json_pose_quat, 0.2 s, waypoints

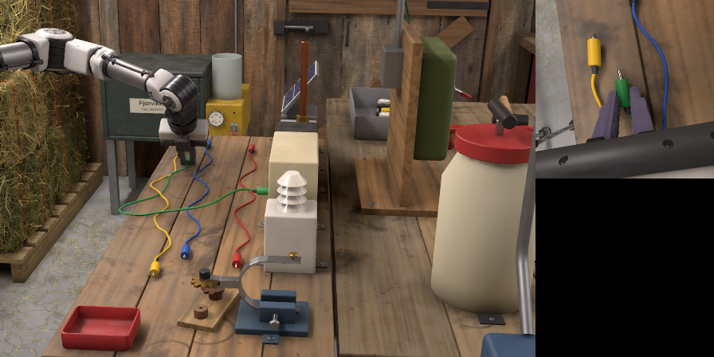R 699 289 15, 1 50 -87, 100 -2 0, 14. Camera 917 -1412 605, -1 94 -35, 100 2 1
{"arm": {"position": [0.699, 0.289, 0.015], "rotation": [0.180, -0.690, -0.676, -0.184], "gripper": 0.014}}

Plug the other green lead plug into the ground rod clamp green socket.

{"arm": {"position": [0.700, 0.290, 0.030], "rotation": [0.169, -0.729, -0.634, -0.196], "gripper": 0.000}}
